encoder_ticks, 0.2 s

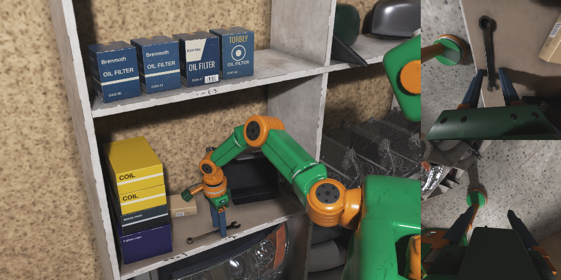R joints 153 -3 141 44 21 115 154, 346 -253 369, 0 0 -100, 0 -100 0, 80. L joints 121 40 138 75 37 45 54, 289 468 14, 10 -4 -99, 71 70 4, 36. Torso joints 902. Camera -578 185 743, 85 30 -44, 32 -95 -3
3788,2010,3648,2545,2289,3356,3801,80,3422,2502,3619,2896,2472,2560,2665,36,902

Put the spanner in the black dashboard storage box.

3784,2012,3649,2533,2291,3362,3806,80,3414,2505,3629,2897,2476,2546,2662,0,901
